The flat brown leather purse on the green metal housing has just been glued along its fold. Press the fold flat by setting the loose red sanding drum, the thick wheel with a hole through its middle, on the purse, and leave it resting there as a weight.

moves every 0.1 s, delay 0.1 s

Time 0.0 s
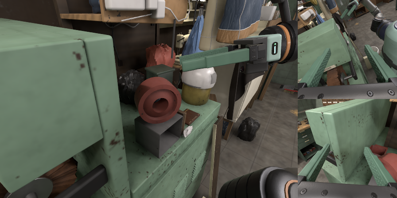C530 R515522323403523511516517597080e606568294 L434511252571527565558529424080e385564195

hold
R502502506501498499500
R505506517503495498500
R507510528505493496500
R509513536507491495500
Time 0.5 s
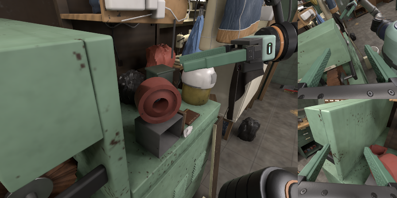C530 R517524327403525507511514598080e605568296 L434511252571527565558529424080e385564195

R511516541508490493500
R511519544508490491500
R510521546508490489500
R509523545508491487500
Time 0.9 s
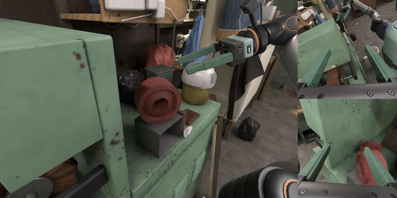C530 R522531345407535496497502600080e602564304 L434511252571527565558529424080e385564195

R508525543507491486500
R507528542505491485500
R506529538503492486500
R504529534501492487500
